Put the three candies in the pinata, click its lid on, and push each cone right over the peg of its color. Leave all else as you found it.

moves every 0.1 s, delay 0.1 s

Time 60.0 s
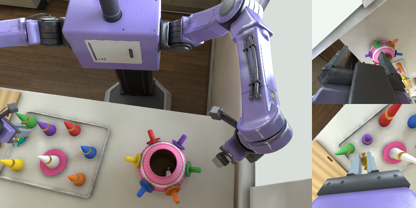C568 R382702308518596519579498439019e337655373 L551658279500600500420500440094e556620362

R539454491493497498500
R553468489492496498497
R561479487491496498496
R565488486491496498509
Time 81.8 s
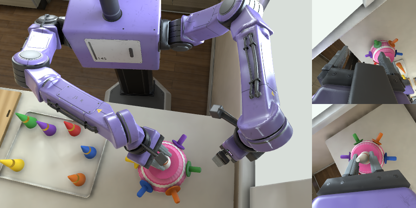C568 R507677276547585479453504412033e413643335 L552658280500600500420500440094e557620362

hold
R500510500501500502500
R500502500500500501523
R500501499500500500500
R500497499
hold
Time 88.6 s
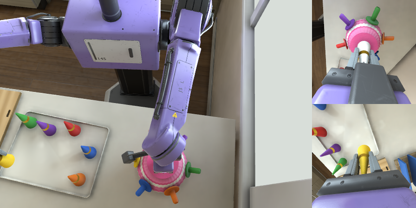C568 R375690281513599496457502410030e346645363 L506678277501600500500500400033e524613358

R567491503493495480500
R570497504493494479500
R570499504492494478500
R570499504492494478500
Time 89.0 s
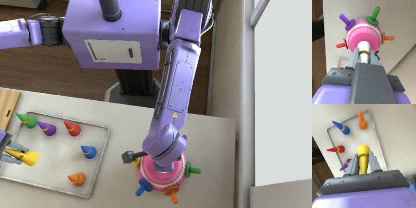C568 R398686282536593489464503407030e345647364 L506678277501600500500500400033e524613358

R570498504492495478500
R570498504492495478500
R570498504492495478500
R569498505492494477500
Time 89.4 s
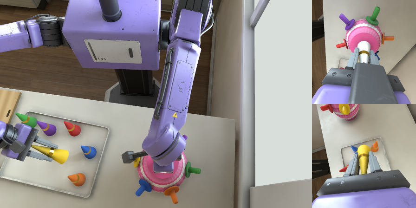C568 R419685284556581484471502404030e343652362 L506678277501600499500499400033e524613358

R569498505492494478500
R568499505492494478500
R565503504492495478500
R559510502492496478500
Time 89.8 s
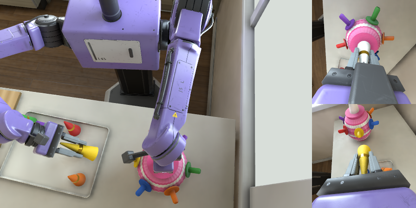C568 R446684286578560482479499402030e345657357 L506678277501600499500499400033e524613358

R544518500492497481500
R529523499493498485500
R514519498
hold
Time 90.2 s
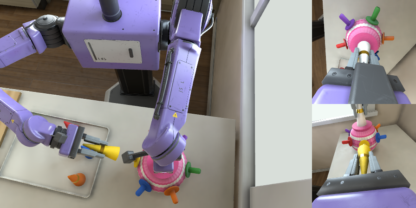C568 R460689286589541481482495402030e347667351 L506678277500600499500499400033e524613358

hold
hold
R501501499500500500500
R502501498
R509504495500499499500e506501493
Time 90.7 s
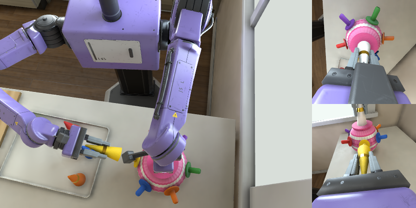C568 R461691286590538481482493402030e347669350 L506678277500600499500499400033e524613358

R517507492501498499500e513501486
R521509492501498499500
R520508493
R517507495
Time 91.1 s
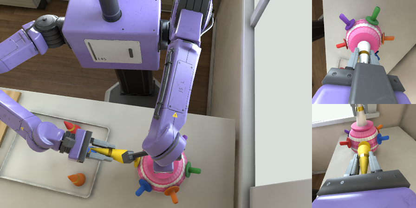C568 R466693284591537483484495401030e350670346 L506678277500600499500499400033e524613358

R516507497
R516507496
R517507496
R517507496
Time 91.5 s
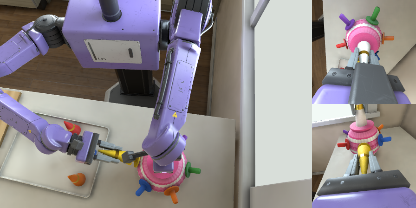C568 R471696283591537483484495401030e354670343 L506678277501600499500499400033e524613358

R516507496
R512505497
hold
hold
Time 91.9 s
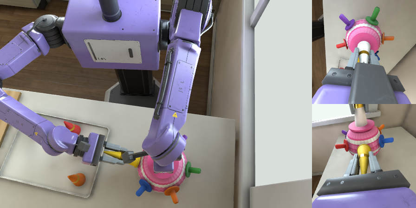C568 R475697282591537483484494401030e357671340 L506678277501600499500499400033e524613358

hold
R505502499500500500526
hold
hold
hold
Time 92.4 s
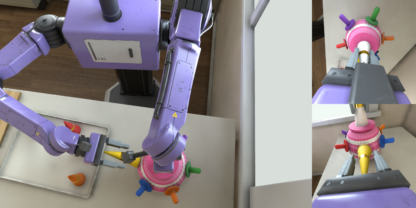C568 R476697283591537483484494401056e358671339 L506678277501600499500499400033e524613358

R491497500
R477491503
R463487505501501503500
R457487507504502509500
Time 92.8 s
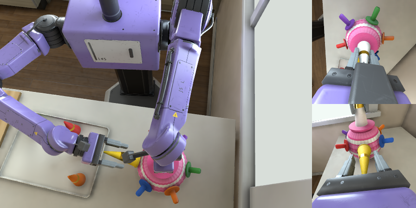C568 R473696283591537483484494401056e355671341 L506678277500600499500499400033e524613358

R462492506506504515497
R472498505507505519500e496461515
R479503504508506521500e505460509
R483505503509506522500e511459506
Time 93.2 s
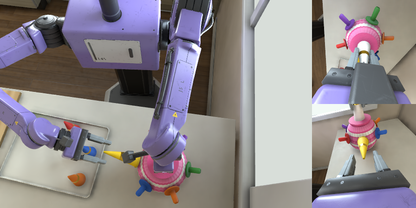C568 R460693285585550482480497402053e349662349 L506678277501600499500499400033e524613358

R483505503509506523500e515462504 L501506500
R483504503509506523500 L501502500
R483503503508506523497 L501499500500503500500
R483503503508506523500 L501499500500509500500
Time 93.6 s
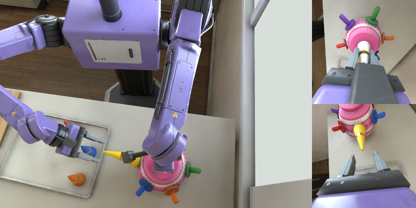C568 R454694287569570482475501403053e353649351 L506678277501600499500499400033e524613358

R483502505508506522500 L500499500500515500500
R483502505508506522500 L500499500500520500500
R482502506508506522500 L500499500500523500500
R482502506508506523500 L499499500500524500500
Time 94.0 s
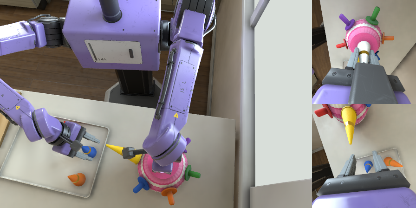C568 R447695288544589487466503406050e361639351 L506678276501600499484499401033e526613358

R482501506508506522496 L500499500501524500500
R482501506508506522500 L500499501501523500500e513503495
R483500505508506520500 L500499501501523500500
R485500505506505517500 L500499501500523500500
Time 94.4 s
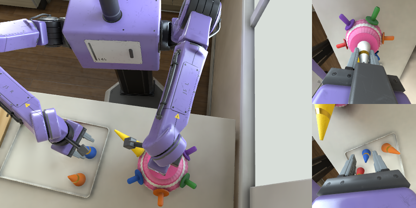C568 R442696290521598493459502409050e371631351 L506678276500600499459500409033e529614357

R490500504504503512500 L500499501500524500500
R494500503 L500499501500524500500
L499499501500523500500
L499499500500523500500
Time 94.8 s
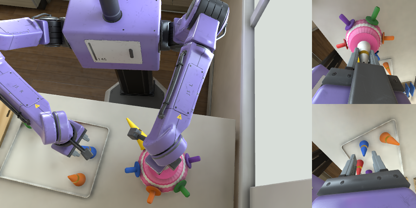C568 R437696292501600499454500411046e377628350 L506678276500600499432500427033e534615356

R500500500501500500500 L499499500500521499500
L500499500500518499500
L500499501501512499500
L500499501501507500500
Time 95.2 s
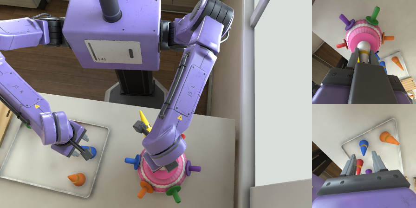C568 R437696292501600500454500411046e378628350 L506678276500600499416500445033e536616355

hold
hold
L500499501
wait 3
R500500502 L500498502
hold
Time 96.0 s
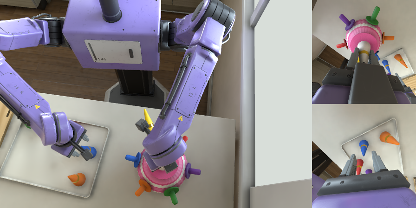C568 R437696291501600500454501411046e378628350 L506678276500600500412500453033e537616354

hold
hold
hold
R499513501 L500503501e503501499
R499528501499501501496 L500507501e504502498
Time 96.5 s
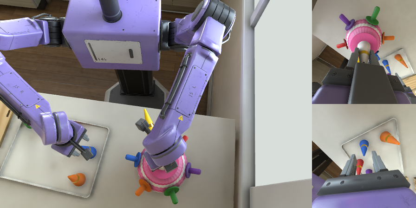C568 R437696292501600500454501411046e378628350 L506678276500600500412500452033e537616355

R498543501 L499508501
R499548500500501500497
R499544500500500500500
R500535499
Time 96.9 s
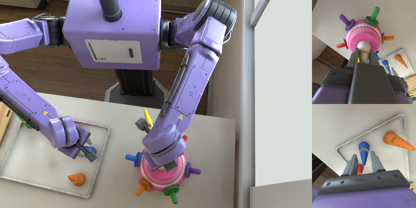C568 R436708292500600500453500412039e377631347 L506678277500600499412500452033e538616354

R500520500
hold
R500502499 L500508501
R500500499500500500496
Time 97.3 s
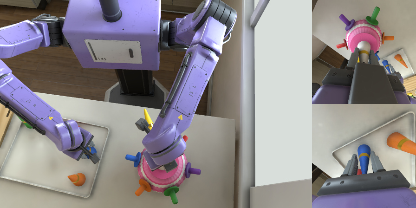C568 R436717292500600500453500412039e377635344 L506678277500600499412500452033e538616354

hold
R500500499500500500496
hold
R500500500500500500496
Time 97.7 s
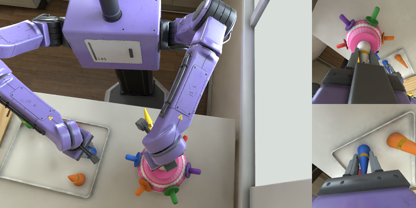C568 R436717292500600500453499412032e377635344 L506678277500600499412500452033e538616354

hold
R500497500500500499496
R501484499500499497500e497494507
R502467499499498495505
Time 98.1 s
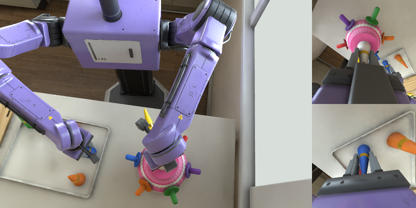C568 R436717292500600499453500412031e376635344 L506678277500600499412500452033e538616354

R503450498497497490500
R505440499496496486500
R507441498496495482500
R511447497495494480500
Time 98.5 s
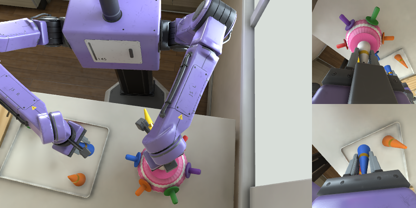C568 R437699292513599496457502410031e371631350 L506678277500600499412500452033e538617354

R516462495494494479500
R520475494493494479500
R522488493493494479500
R523494493492494479500
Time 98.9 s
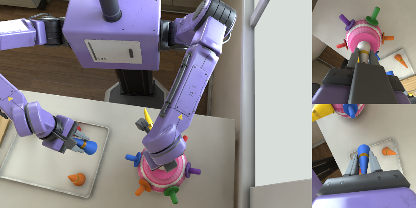C568 R443686291538592490465505407031e363634354 L506678277500600499412500453033e538617354

R524498493492494478500
R524499493492494478500
R522501493492494479500
R520503494492495479500
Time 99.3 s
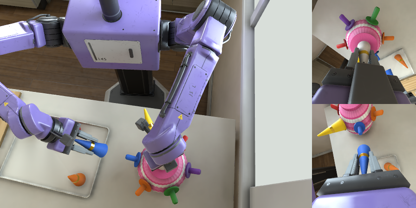C568 R451685288561578486473504404031e356642353 L506678277500600499412500453033e538617354

R518506495492495479500
R516508496491496479500
R513511496491496479500
R511513497491496480500
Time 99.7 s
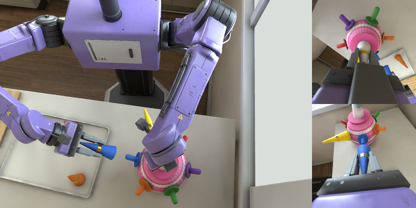C568 R458687287579559483479499402031e351653351 L506678277500600499412500453033e538617354

R508512498492497482500
R506510498493498486500
R503506499496499491500
R502503499
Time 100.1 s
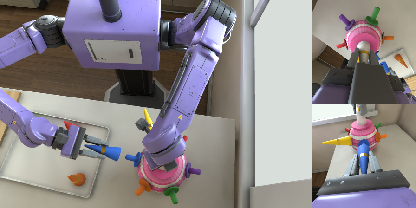C568 R460691286590539481482494402031e347667350 L506678277500600499412500453033e538617354

hold
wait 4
R501500499
hold
hold
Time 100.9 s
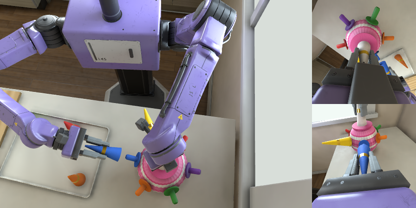C568 R461691286591537481482493402031e347669350 L506678277500600499412500453033e538617354

hold
R509505497
R517509495
R522511494500501500500e513499486
R520509495e512498488
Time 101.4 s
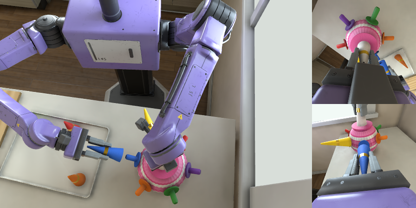C568 R462692286591537481482493402031e348669348 L506678277500600499412500453033e538617354

R517507496e512497489
R515507496e511499490
R516507496e511500490 L500508501501500500500
R517507496500500500500e513500489
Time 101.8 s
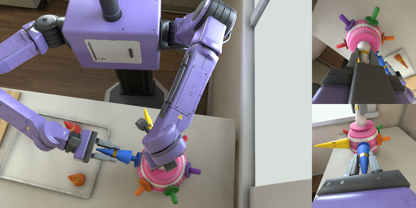C568 R469695284591537480482493402031e352669344 L506678277500600499412500452033e538616354

R517507496e512500490
R516507496e511500491
R511505497e509500493
Re504500497
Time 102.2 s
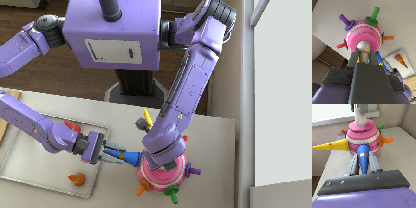C568 R475697283591537481482493402031e356669341 L506678277501600498412500452033e538616355

L499508501
hold
hold
R505503498500500500525
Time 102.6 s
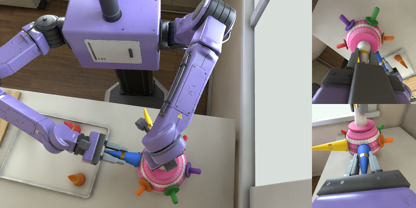C568 R475697283591537481482493402031e357669341 L506678277501600498412500452033e538617355

hold
hold
hold
R497499500
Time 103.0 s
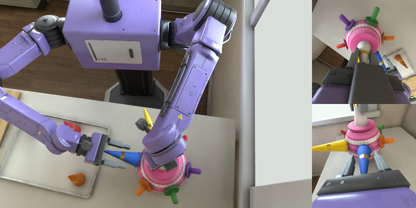C568 R477698282591537481482493402056e358669340 L506678277501600498412500452033e538617355

R485494503
R469488505
R452481507500500501500 L499508501
R446479508500499504500 L499507501
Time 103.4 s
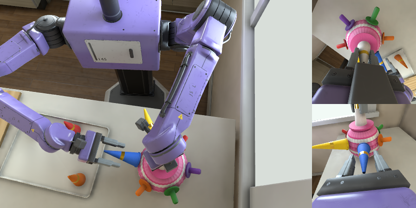C568 R470695284591537480482493402056e354669343 L506678277501600498412500452033e538617355

R452485503500497510500 L499503501
R462493496501496516497e495476512 L499499501
R473501490501495521500e508472499 L500498500501506500500
R479504487501494523500e515472492 L500498500501512500500
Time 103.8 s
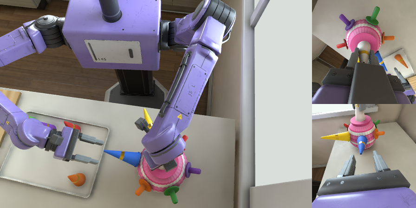C568 R454691284586548483486491401053e346666352 L506677277501600499412500453033e538617355

R482505488501494523500e519474489 L501498501501518500500
R483505488501494523500 L500498501500521500500
R483505488501495523500 L500498501500523500500
R483505488501495523497 L500498501500523500500
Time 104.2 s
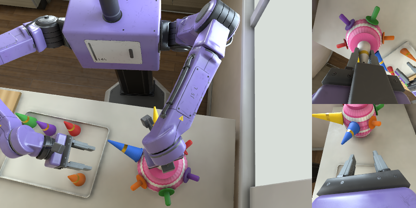C568 R447693280570570490496490401053e352656349 L506677277500600499404500473033e540618354

R483504488501494523500 L500498501500523499500
R483503489500494523497 L500498501500523500500
R482503489500494523500 L499498502500523500500
R482503489500495523500 L500499502501523500500e510507494
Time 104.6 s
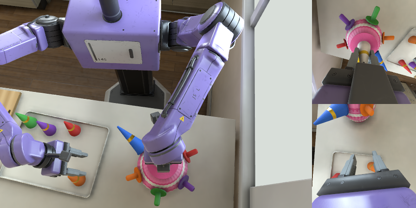C568 R441694275549587495506491401049e361648345 L506677277500600499400500502033e543619353

R482503488501495523500 L500498501500523499500
R482503487501494522500 L500498501500523499500
R481503487501494522500 L500498501500523500500
R482502488500495521497 L500499501501522500500
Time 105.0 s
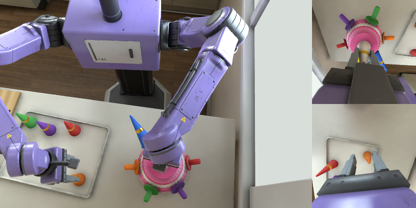C568 R435695271527596498514494401049e372642341 L506677277500600499404501527033e546621351

R484500490500496519500 L500499501500519500500
R487500492500496515500 L500498501500515499500
R492500495500497510500 L500498501500509499500
hold
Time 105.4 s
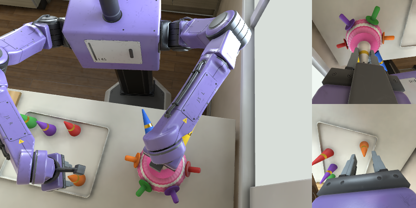C568 R429696267502600500521499402046e383639339 L506677277500600500414500551033e548623350

R499500500500500501500
hold
hold
hold
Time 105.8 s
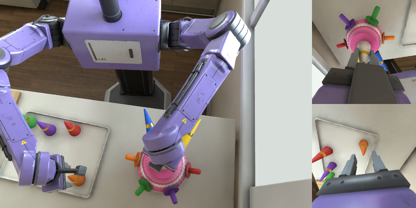C568 R429696267500600500521500402046e385638338 L506677277500600500415500553033e548623349

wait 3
R499499501
hold
hold
R499500501
hold
hold
R500513502 L500503501
R500528502500500500496 L500507501
